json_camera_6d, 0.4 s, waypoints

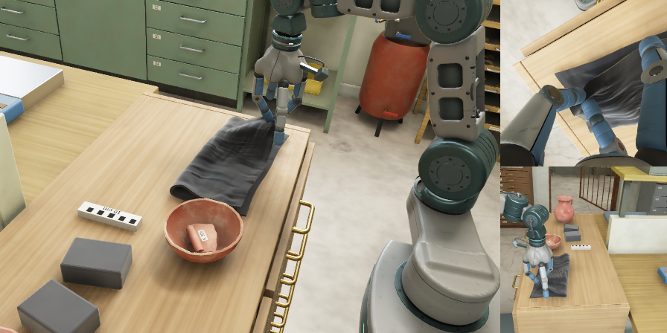R 54 -115 1020, -11 80 59, -99 -5 -11, 1, tips 0 -10 159, 97 0 156, 0 10 159, -97 0 156. Camera 578, 11 -80 -59
{"arm": {"position": [0.054, -0.115, 1.020], "rotation": [0.056, 0.597, -0.800, -0.992, -0.054, -0.110], "gripper": 0.001, "thumb": [0.000, -0.010, 0.159], "index": [0.097, 0.000, 0.156], "middle": [0.000, 0.010, 0.159], "ring": [-0.097, 0.000, 0.156]}}

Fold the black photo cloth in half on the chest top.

{"arm": {"position": [0.053, -0.118, 1.017], "rotation": [0.056, 0.596, -0.801, -0.993, -0.054, -0.109], "gripper": 0.000, "thumb": [0.000, 0.020, 0.138], "index": [0.097, 0.000, 0.156], "middle": [0.000, -0.031, 0.126], "ring": [-0.097, 0.000, 0.156]}}
